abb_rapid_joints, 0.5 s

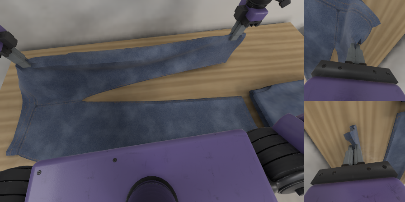R joints 150 52 25 87 -27 -98 -48, 520 -422 978, 1 0 -100, -100 0 -1, 7. L joints 155 54 20 92 -28 -97 -41, 501 419 976, 0 0 -100, 99 10 0, 4. Torso joints 654. Base. Head -9 66. Camera 109 -9 1346, 40 -6 -91, -15 -99 0
T_ROB_R: MoveAbsJ [149.9,52.3,24.6,86.6,-27.2,-97.8,-48.0], vmax, fine, tool0;
T_ROB_R: g_MoveTo 6.8;
T_ROB_L: MoveAbsJ [155.2,53.6,20.3,91.9,-27.8,-96.8,-41.2], vmax, fine, tool0;
T_ROB_L: g_MoveTo 3.8;
Set_torso [653.7];
Set_base [0.0,0.0,0.0];
Set_head [-8.6,65.9];

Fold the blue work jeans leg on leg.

T_ROB_R: MoveAbsJ [155.9,54.7,21.8,91.2,-27.1,-100.3,-45.6], vmax, fine, tool0;
T_ROB_R: g_MoveTo 6.5;
T_ROB_L: MoveAbsJ [160.4,55.6,18.1,95.3,-27.5,-99.5,-40.4], vmax, fine, tool0;
T_ROB_L: g_MoveTo 1.3;
Set_base [0.1,0.0,0.0];
